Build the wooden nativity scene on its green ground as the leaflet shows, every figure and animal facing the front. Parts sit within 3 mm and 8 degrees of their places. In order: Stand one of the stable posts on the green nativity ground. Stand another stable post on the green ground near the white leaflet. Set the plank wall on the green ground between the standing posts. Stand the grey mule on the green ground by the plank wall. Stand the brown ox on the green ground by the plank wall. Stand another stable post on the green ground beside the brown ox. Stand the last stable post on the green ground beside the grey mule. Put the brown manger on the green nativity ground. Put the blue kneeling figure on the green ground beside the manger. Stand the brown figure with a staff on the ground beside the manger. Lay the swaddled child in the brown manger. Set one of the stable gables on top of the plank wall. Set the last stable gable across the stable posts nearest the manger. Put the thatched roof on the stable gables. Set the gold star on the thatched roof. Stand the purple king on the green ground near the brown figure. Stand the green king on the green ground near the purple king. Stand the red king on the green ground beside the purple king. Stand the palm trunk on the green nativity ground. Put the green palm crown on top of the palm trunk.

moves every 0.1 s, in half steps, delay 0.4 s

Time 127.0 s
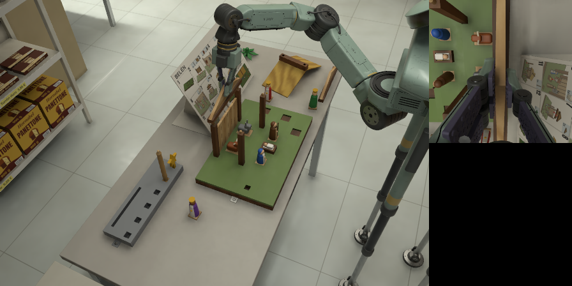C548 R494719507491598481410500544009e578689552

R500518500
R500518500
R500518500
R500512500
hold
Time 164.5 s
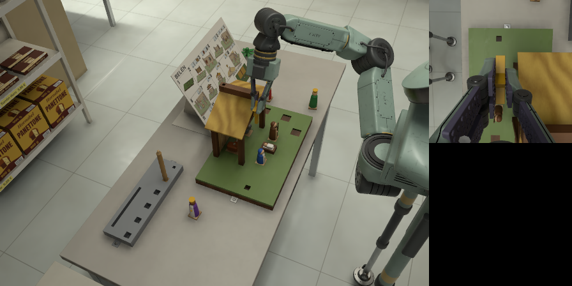C548 R518704469485594469410500543009e608688500

B497475500
B498479500
B498482500
B499486500
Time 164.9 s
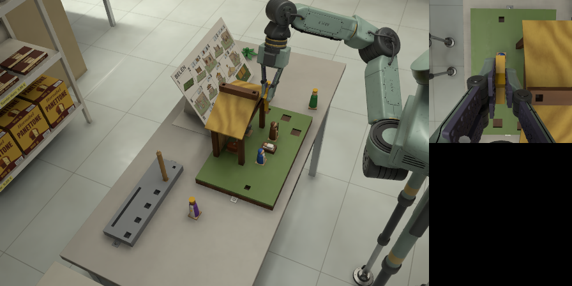C548 R528704484485594469410500543009e617688513

B499490500
B499495500
hold
hold
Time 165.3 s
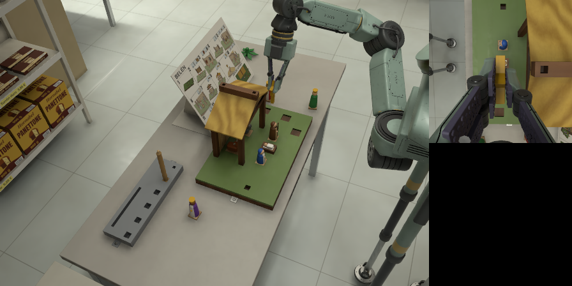C548 R533704492485594469410500543009e622688521

hold
hold
hold
R484476499
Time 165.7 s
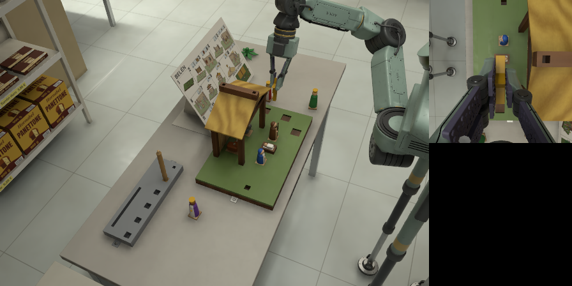C548 R535704494485594469410500543009e623688523

R464452499498502500500
R450444500e437476486
R444452504500500502500e424494495
R442474510e428502497
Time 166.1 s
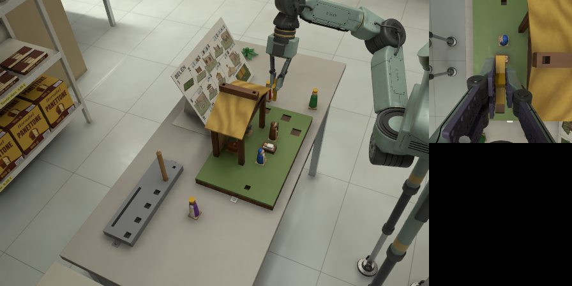C548 R534703494485594469410500543009e623688523

R446496514502500500500e444500494
R466504511
hold
hold
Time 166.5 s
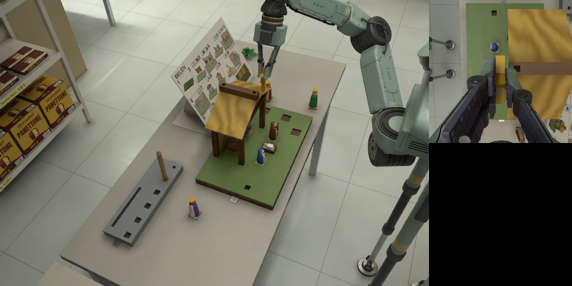C548 R524692494485594469410500544009e611684521

hold
R500508498
R500516498498498498500
R502520498
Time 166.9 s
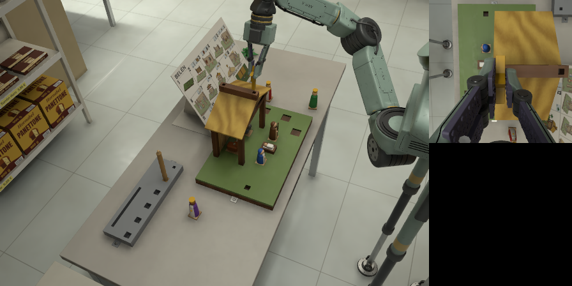C548 R518693496485594469410500544009e603684520

R500520498
R500518500
R500518500
R500518500
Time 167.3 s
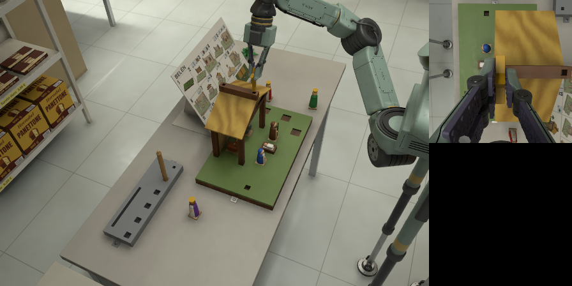C548 R518695496486594469410501543009e603684520

R500516500
R500510500
hold
hold
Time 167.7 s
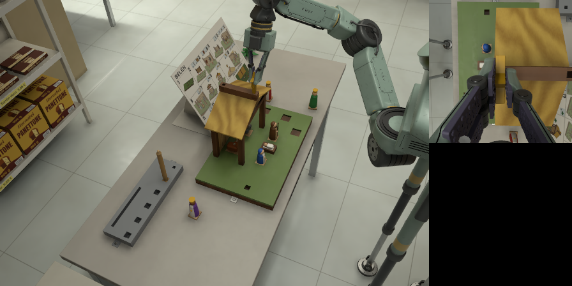C548 R518699496486594469410501543009e604686522

R500502500500500500515
hold
hold
hold
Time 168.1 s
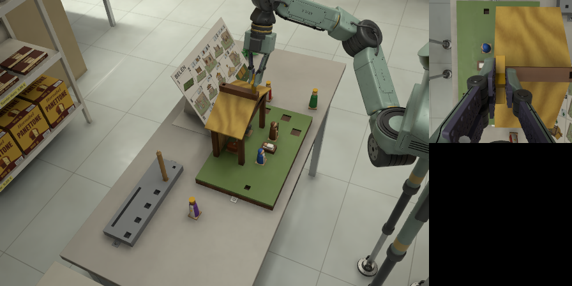C548 R518700496486594469410501543009e605687522

hold
hold
R500484502
R500470500502498500500
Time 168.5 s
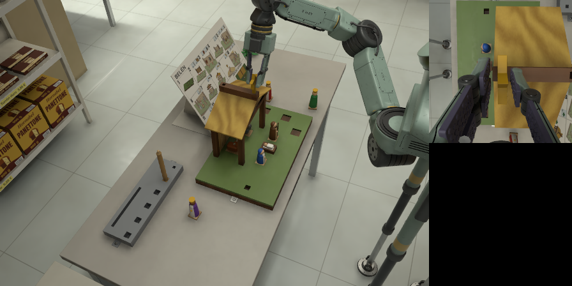C548 R518701496486594469410501543025e605688522

R495470482504490504500
R487480462506480506500
R480490447508472508500
R474498433510464512526
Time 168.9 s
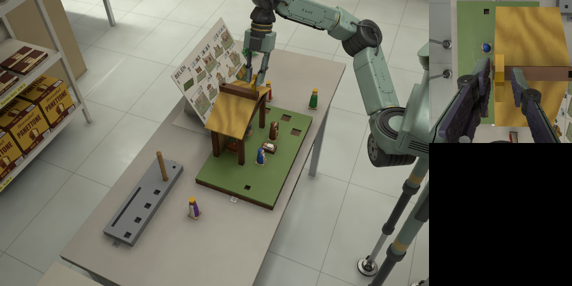C548 R518699496486594469410501543025e605687522

R467514423514456511500
R459526413516446511500
R453540414518442511500e425514481
R449552416518436509500
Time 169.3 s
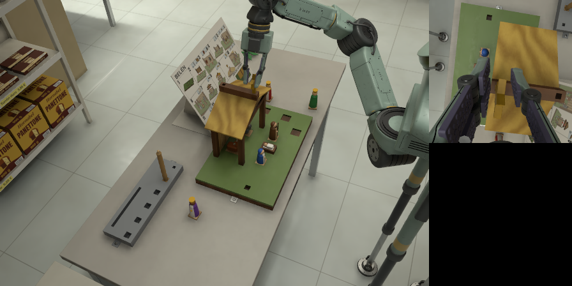C548 R515695487486595471404494528025e600684519

R449558422518436505500
R445560426518436503500
R443560430516436501500
R440560432516434499500
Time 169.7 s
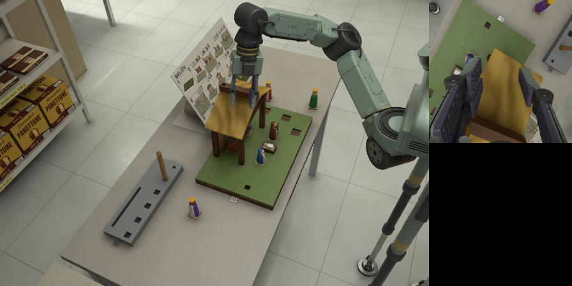C548 R506701469489597479402485486048e587685516

R438558436514434497500
R436558438512436496500
R436560442510436494500
R434564444508436494500
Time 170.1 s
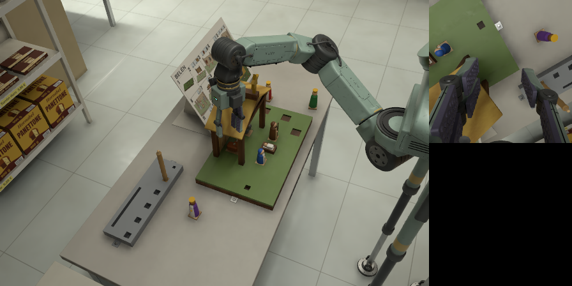C548 R494714453496599488421489440051e568689508

R432568448506436492500
R432572450504436490500
R434574454500436490500
R436574458498440490500
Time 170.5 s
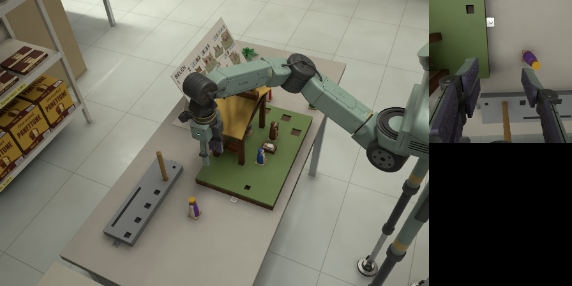C548 R480727440505600496459499409051e549695492

R447562466498450492500e469524411
R461546475498462494500
R478520491500480500500
R492506500500496502500
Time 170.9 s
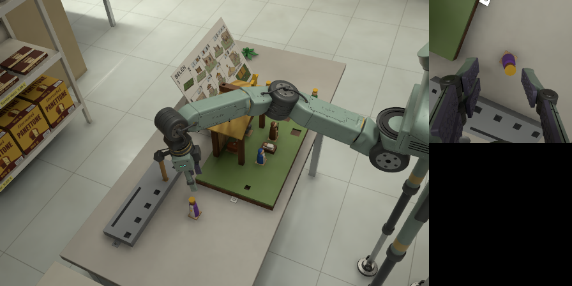C548 R466743429514599502506502400051e535703472

hold
hold
R506500502
R512506504
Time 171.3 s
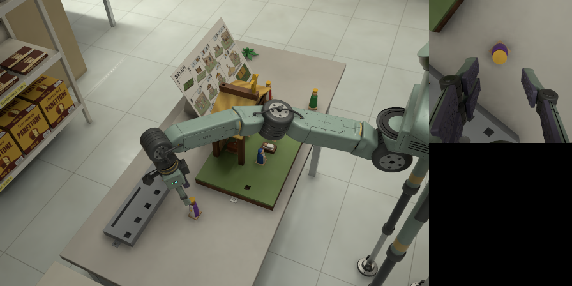C548 R459751425517598505529500404051e530708456

R516532505
R516560505
R510570504
R506564502
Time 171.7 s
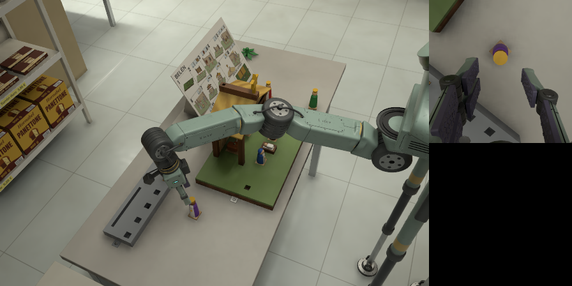C548 R460751425516599505529500404051e530708458

R504552500
R502540500
R502532502
R502526502
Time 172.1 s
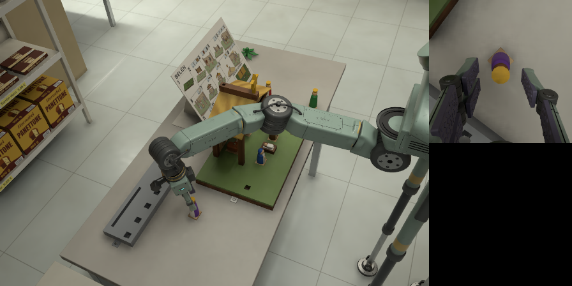C548 R462763426516599505528500404051e531712466

R502516500
hold
hold
R500500500500500500460
